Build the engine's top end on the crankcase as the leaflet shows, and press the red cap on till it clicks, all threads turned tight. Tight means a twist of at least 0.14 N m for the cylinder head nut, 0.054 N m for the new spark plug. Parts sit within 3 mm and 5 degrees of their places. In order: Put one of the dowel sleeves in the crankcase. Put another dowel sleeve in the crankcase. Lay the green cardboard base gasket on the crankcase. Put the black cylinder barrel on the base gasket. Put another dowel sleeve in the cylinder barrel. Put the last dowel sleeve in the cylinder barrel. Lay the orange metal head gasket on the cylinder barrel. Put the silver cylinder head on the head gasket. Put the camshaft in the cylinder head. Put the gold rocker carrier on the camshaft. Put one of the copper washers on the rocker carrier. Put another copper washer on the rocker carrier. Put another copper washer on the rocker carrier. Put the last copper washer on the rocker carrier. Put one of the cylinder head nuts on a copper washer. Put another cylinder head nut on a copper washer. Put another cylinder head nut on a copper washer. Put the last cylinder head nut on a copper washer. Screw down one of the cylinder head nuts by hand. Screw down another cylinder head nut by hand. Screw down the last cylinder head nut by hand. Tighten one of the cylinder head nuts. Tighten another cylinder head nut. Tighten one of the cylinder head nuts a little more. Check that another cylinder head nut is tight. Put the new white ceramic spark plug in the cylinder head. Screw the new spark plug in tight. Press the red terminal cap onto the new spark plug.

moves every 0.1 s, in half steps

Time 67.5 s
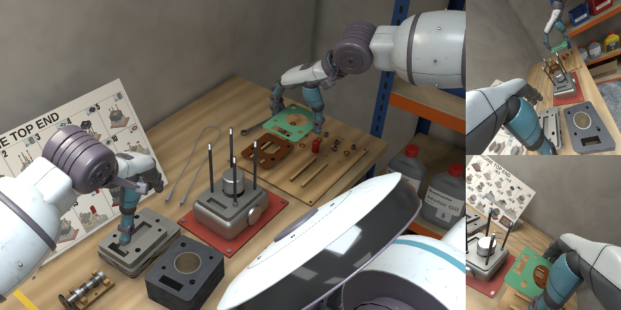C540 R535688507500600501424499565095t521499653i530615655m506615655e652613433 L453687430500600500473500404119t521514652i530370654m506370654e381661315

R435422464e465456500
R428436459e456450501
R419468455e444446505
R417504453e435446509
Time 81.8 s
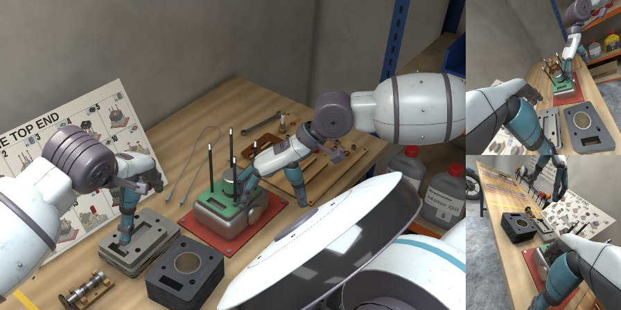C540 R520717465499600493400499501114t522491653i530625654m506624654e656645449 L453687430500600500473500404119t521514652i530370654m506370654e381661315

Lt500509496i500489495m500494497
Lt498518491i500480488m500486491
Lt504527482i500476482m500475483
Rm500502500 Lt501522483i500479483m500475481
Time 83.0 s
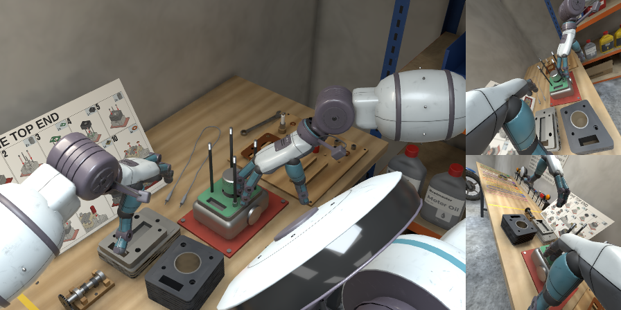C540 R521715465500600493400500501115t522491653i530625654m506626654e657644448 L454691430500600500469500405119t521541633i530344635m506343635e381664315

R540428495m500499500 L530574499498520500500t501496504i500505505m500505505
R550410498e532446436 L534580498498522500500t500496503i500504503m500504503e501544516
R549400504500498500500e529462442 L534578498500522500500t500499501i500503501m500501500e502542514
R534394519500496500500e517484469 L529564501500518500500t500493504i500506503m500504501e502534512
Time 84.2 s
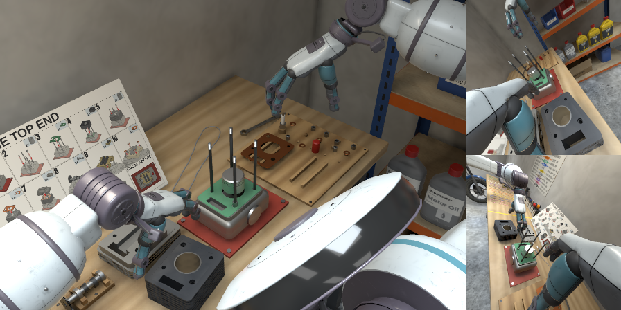C540 R539676501499600496400499491114t522491653i530625654m506625654e657643447 L464713430499600499450499413119t519532641i530351641m506351642e381676320

R522538610506492499500e468514538
R521542604506492499500e468490528
R521540600504494499500e463474524
R518536584504494499500e465476522
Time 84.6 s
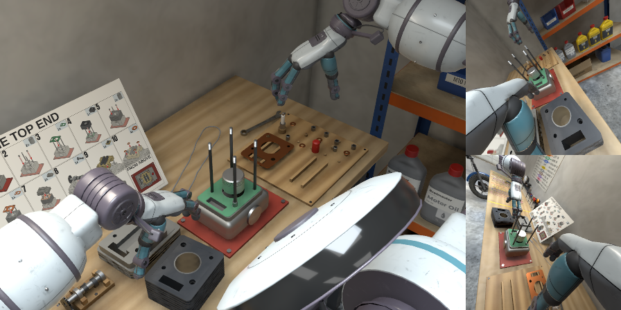C540 R543684522499600498401499486114t522491653i530625654m506625654e650643454 L464714430499600499450499413119t519532641i530351641m506351642e381676320

R513530565504496499500e473486519
R506518537504498499500e484490511
R503506516e493496505
hold
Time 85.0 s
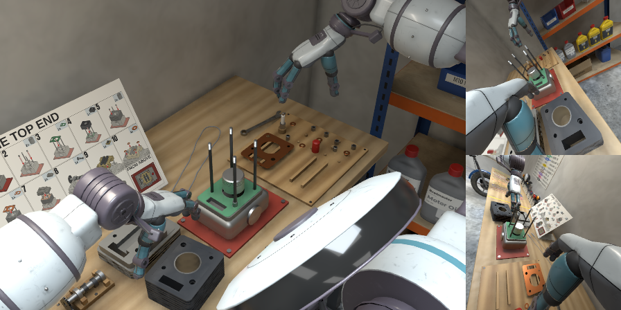C540 R545687529500600499401500484114t522491653i530625654m506625654e646640457 L464713430499600499450499413119t519532641i530351641m506351642e381676320

hold
hold
hold
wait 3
L522510486
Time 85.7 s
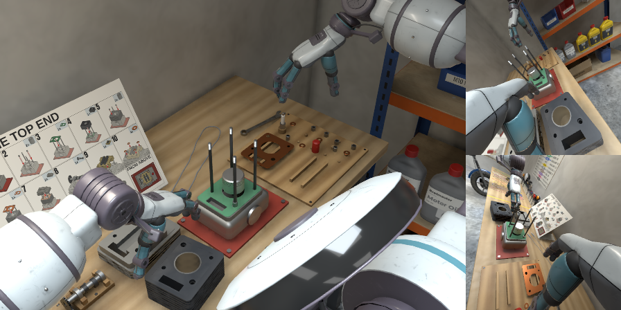C540 R545687529500600500401500484114t522491653i530625654m506625654e646641457 L464713430499600499450499413119t519532641i530351641m506351642e381676320

L540522475498502500500
L542532473
L529534481
L514538489500500498500
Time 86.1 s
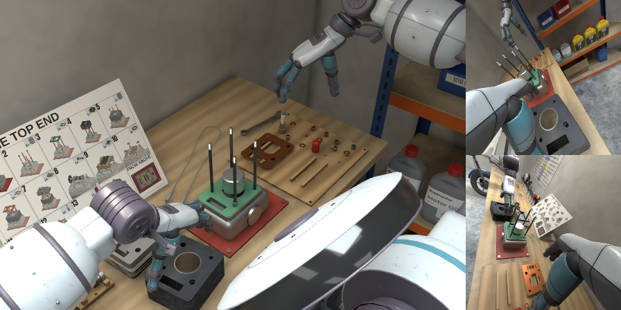C540 R545687529500600500401500484114t522491653i530625654m506625654e646641457 L471719426499600498449498414119t519532641i530351641m506351642e381679321

L506536497
L500536500e499516494
L500532500
L500520500
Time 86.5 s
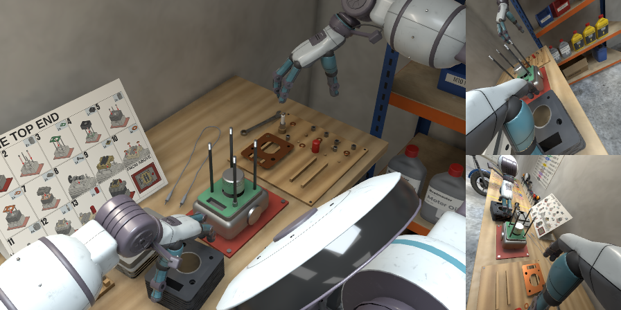C540 R544687529500600500401500484114t522491653i530625654m506625654e646641457 L472726425500600498450498414119t519532641i530351641m506351642e381683320

hold
hold
hold
Lt502497502i500503503m500503503
Lt502495503i500505504m500504504
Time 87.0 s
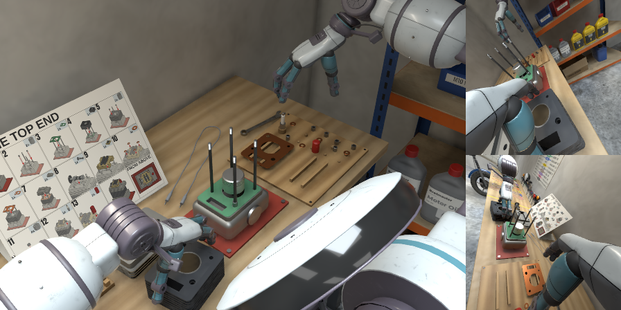C540 R545687529500600500401500484114t522491653i530625654m506625654e646641457 L472727425500600498449498414119t520531641i530352642m506352643e382684320

Li500506504m500505504
Li500506505m500505504
Li500505504m500506504
Li500506504m500505504
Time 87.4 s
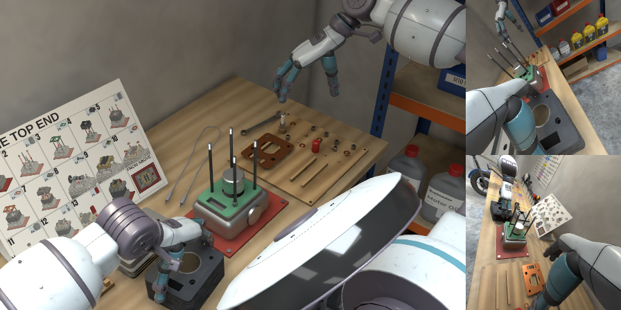C540 R545687529500600500401500484114t522491653i530625654m506625654e646641457 L472727425500600498449498414119t521527644i530359648m506359648e382684320

Lt501498501i500508504m500506503
Lt501496502i500503501m500506503
Lt500496502i500501500m500506503
Lt500497503m500499500
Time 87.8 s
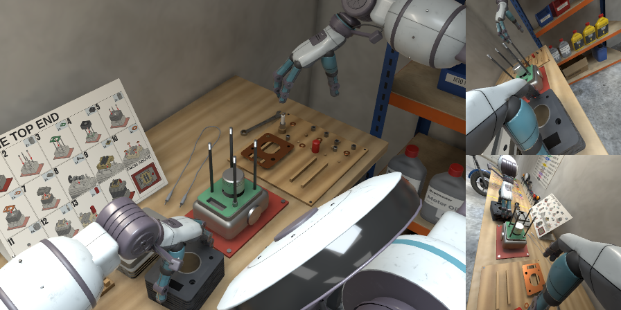C540 R545687529500600500401500484114t522491653i530625654m506625654e646641457 L472727426500600498449498414119t521523646i530362649m506364652e382684320

Lt500497502m500499499
Lt500496502
Lt500494503
hold
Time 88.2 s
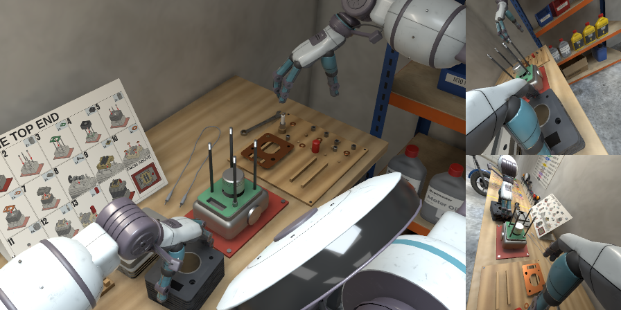C540 R545687529500600500401500484114t522491653i530625654m506625654e646641457 L472727425500600498449498414119t521519649i530361648m506362650e382684320

Lt500498501
Lt500491502i500508503m500505501
Lt500479504i500515505m500509502
Lt500470505i500522506m500513502
hold
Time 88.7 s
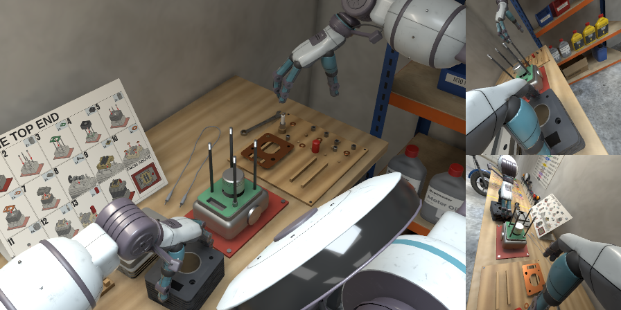C540 R545687529500600500401500484114t522491653i530625654m506625654e646641457 L472727425500600498450498414119t521516649i530364649m506364651e382684320

hold
Rm500498500
Rt500499500i498501500m500482498
Rt500498499i495503499m500453483
Rt500496499i493504499m502438456
Ri494503499m503451443
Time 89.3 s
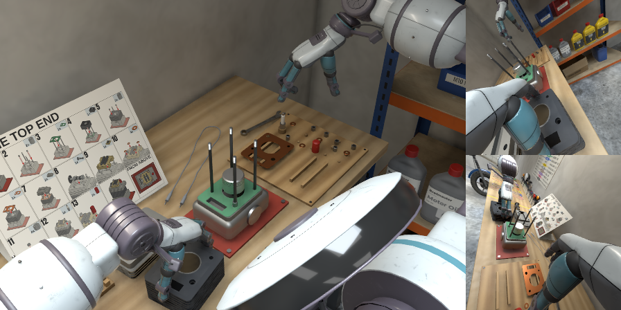C540 R545687529500600500401500484094t522488652i525628653m506577636e646641457 L472727425500600498450498414119t521516650i530364649m506364651e382684320

hold
hold
Rm500499495
hold
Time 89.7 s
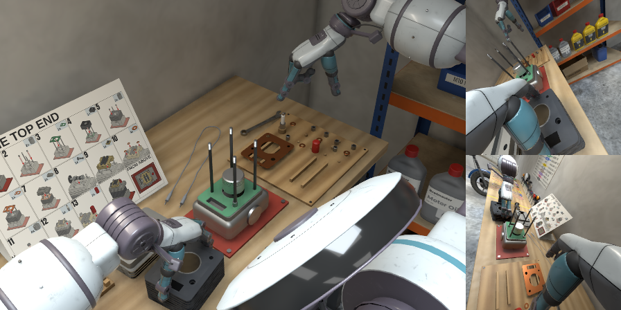C540 R545687529500600500401500484084t522487652i522628653m508554594e646641457 L472727425500600498450498414119t521516650i530364649m506364651e382684320

Rt500503501i500496501 L500498500
Rt500506501i500493501 L500492500
Rt500509501i500491501 L500482500
Rt500510500i500493499 L500464500
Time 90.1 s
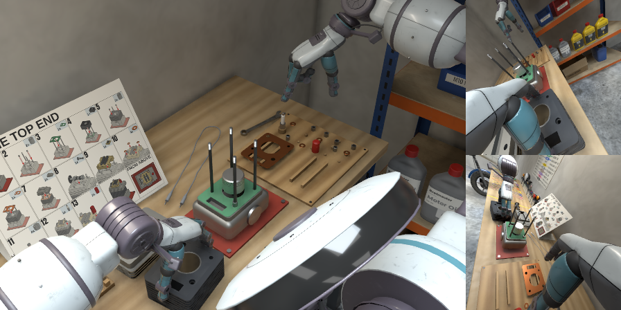C540 R544687529500600500401500484070t522494653i522615657m508554593e646641457 L472726425500600498450498414119t521516650i530364649m506364651e382684320

Rt499510500i499495498 L502440502
Rt500511500 L506420509
Rt500511500i500496499 L508396521500502500500e505446530
Rt500511500i500494500 L510388533500504500500e511438543
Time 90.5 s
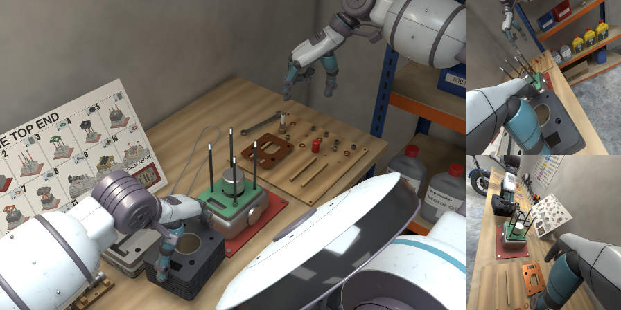C540 R544687529500600500401500484054t522508653i521610655m508554593e646641457 L472710428500600498449498414119t522516650i530364649m506364651e382677323

Rt500511500i500491500 L511386541e514438546
Rt500511500i500489500 L513392540500504500500e518442550
Rt500510500i500489500 L513390540e520440547
Rt500509500i500489500 L513392540502504500500e524436547
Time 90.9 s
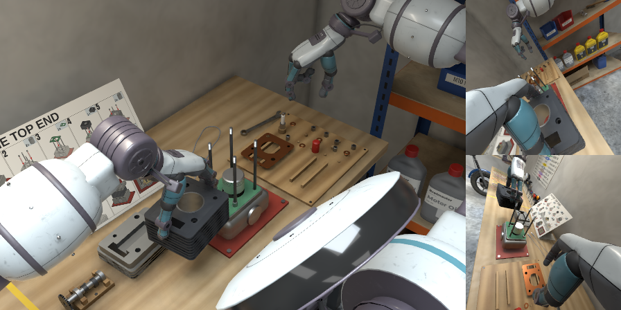C540 R544687529500600500401500484035t521520653i521597655m508554593e646641457 L475690437500600497447498416119t522516650i530364649m506364651e386665334

Rt500509500i501489500 L513394542e526440546
Rt500509500i501489500 L514394546502502500500e531442550
Rt500509500i501489500 L515398552502504500500e535444555
Rt500509500i501489500 L516408560500506500500e540450558
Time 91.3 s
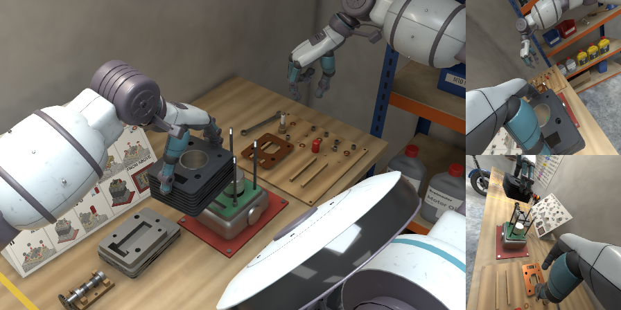C540 R544687529500600500401500484018t521531653i523584655m508554593e646640457 L477670447500600498444498417119t522516650i530364649m506364651e392653344

Rt500509500i500495500 L520414570500506500500e545458565
Rt500503500i500496500 L523422577502506500500e550462567
Rt500503500i500498500 L524438585502506502500e554468568
Rt500502499i500495499m500500499 L525464591502508502500e561476575
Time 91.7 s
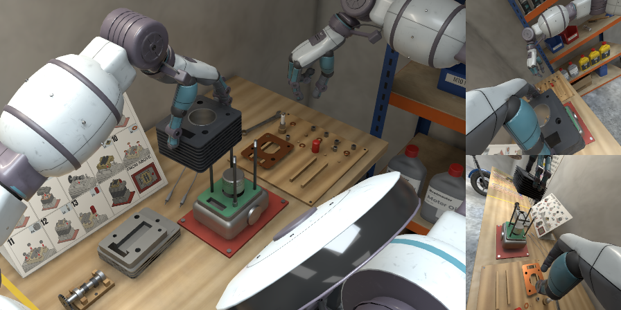C540 R544687529500600500401500484009t521537653i523578655m508554593e646641457 L482657464500600497440498420119t522516650i530364649m506364651e402646359

Rt500501500i500499500m500501500 L528498595502508500500e559494573
Rt500501500 L526530593502506500500
L521540580502506500500
L514536559
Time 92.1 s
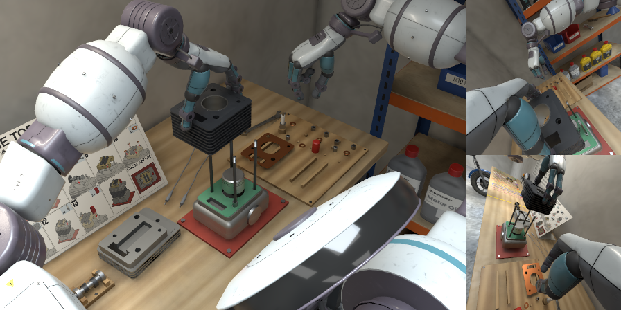C540 R544687529500600500401500484008t522538653i523578655m508555593e646641457 L486664482500600497436497423119t522516650i530364649m506364651e413648373

Rm500499500 L510516535
L504502513
L502492500502502502500
hold
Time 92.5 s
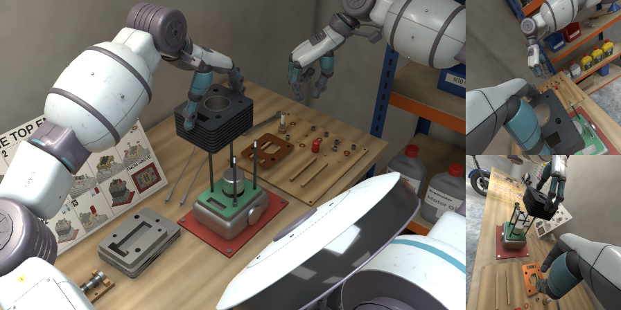C540 R544687529500600500401500484007t522538653i523578655m508554593e646641457 L487667486499600497435498424119t522516650i530364649m506364651e416650377

L499490496502500500500
hold
hold
R501496496
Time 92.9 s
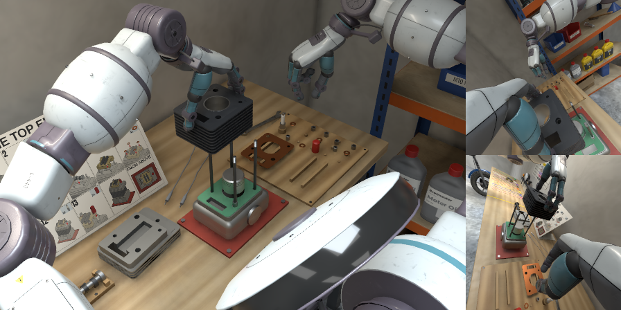C540 R544687529500600500401500484007t522538653i523578655m508554593e646641457 L487667486500600498436498424119t522516650i530364649m506364651e416650376

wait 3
L502490498
hold
Lt500473504i498520505m500513502
hold
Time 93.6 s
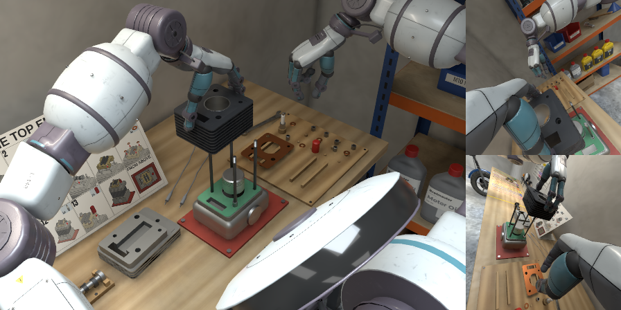C540 R544687529500600500401500484007t522538653i523578655m508554593e646641457 L487667486500600498436498424119t522516650i530364649m506364651e416650376

hold
L515490481
L529490465e492486489
L534492460
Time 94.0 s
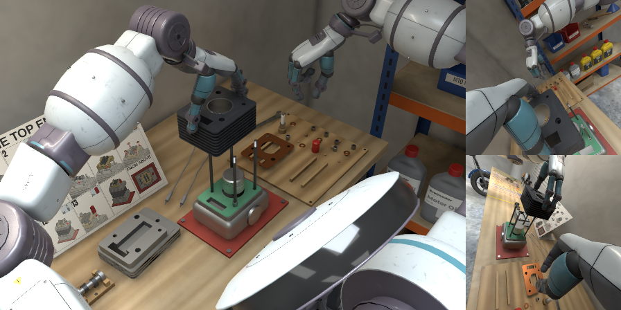C540 R544687529500600500401500484007t522538653i523578655m508554593e646641457 L490667483500600498436498424119t522516650i529363649m506364651e415649375

L529492467
L520498476
L515500483
L509498490t498474504i500520506m501513502
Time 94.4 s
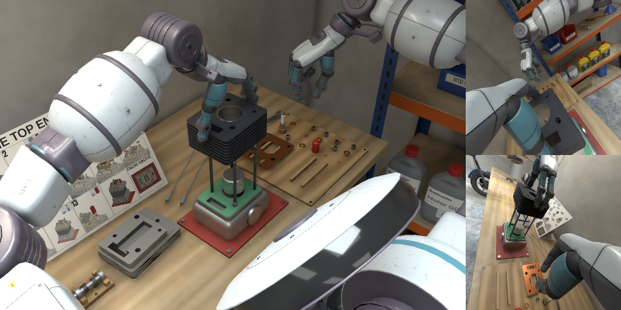C540 R545687529500600500401500484007t522538653i523578655m508554593e646641456 L495668478499600498436498424119t522516650i529363649m506364651e413649374

hold
L502490498
hold
hold
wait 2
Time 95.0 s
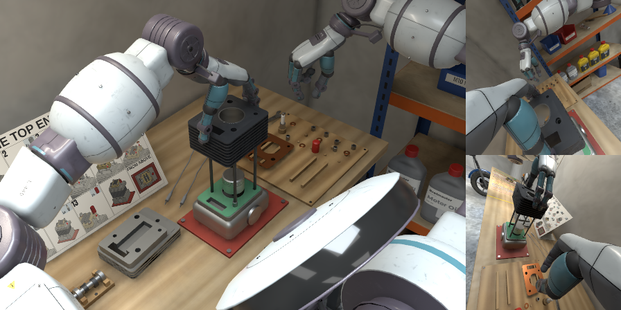C540 R545687529500600500401500484007t522538653i523578655m508554593e646641457 L495669477500600498436498424119t522516650i530363649m506364651e413650374

L501488496
hold
hold
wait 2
L500492500
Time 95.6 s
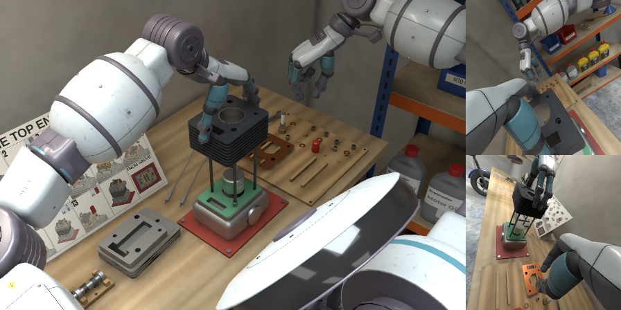C540 R545687529500600500401500484007t522538653i523578655m508554593e646641457 L495668477500600498436498424119t522516650i530363649m506364651e413650374

L500496500
L500498500
L502498498
L502498498t497474504
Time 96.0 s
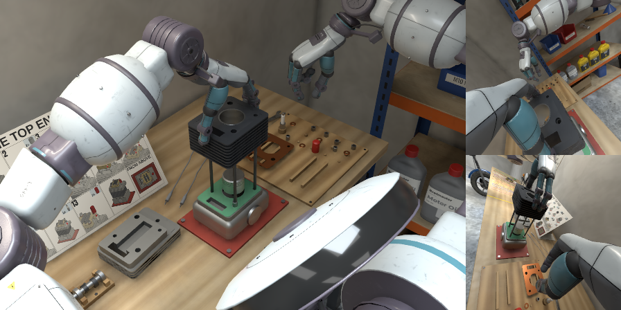C540 R545687529500600500401500484007t522538653i523578655m508554593e646641457 L495670477500600498436498424119t522516650i530363649m506364651e413650374

L500500498
L500500498
L500498498
hold
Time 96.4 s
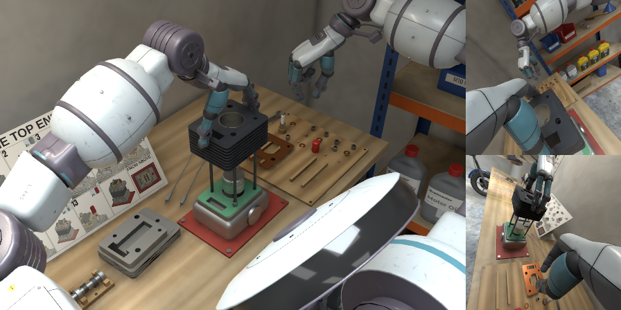C540 R545687529500600500401500484007t522538653i523578655m508554593e646641457 L495672477500600498436498424119t521516650i530363649m506364651e412652374

hold
hold
L502514498e498502498
L500538498e491518495
L500552498t500474504e489530496
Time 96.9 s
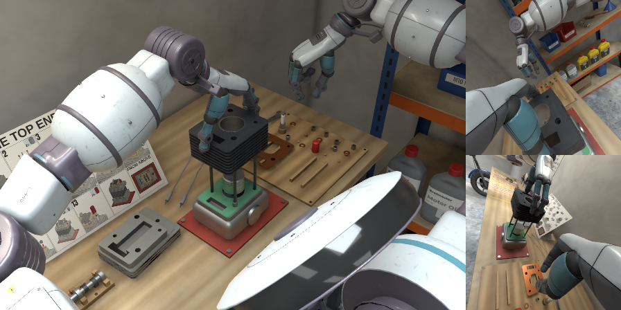C540 R545687529500600500401500484007t522538653i523578655m508554593e646641456 L495676477500600498436498423119t521516650i530363649m506364651e412653373

L497552496e489532496
L499548496e491524495
L499548496e491528495
L500550498e491532495
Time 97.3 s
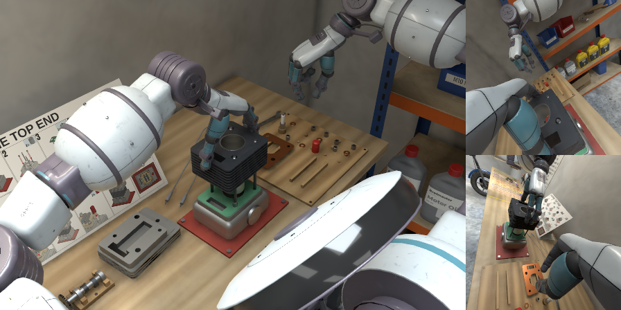C540 R545687529500600500401500484007t522538653i523578655m508554593e646641457 L495688477500600498436498424119t522516650i530363649m506364651e409660372

L498550498e493528497
L499548496e493524495
L499544496e493526495
L499528496e495516497
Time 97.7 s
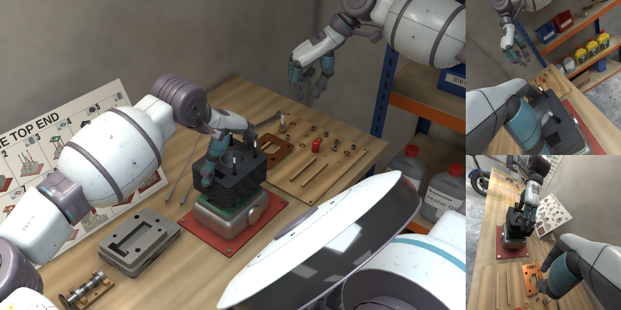C540 R545687529500600500401500484007t522538653i523578655m508554593e646641457 L495700477500600498435498424119t522516650i530363649m506364651e408667372

hold
hold
hold
L498490498
